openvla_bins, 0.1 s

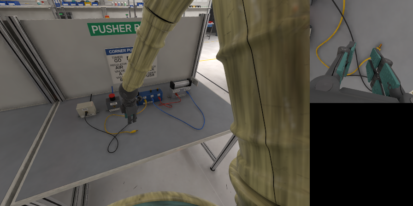R -146 89 698, -12 64 76, 49 71 -51, 35. Base. Camera 1427, 0 -78 -63

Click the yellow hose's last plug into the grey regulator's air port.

127 138 125 116 142 132 80 128 128 128
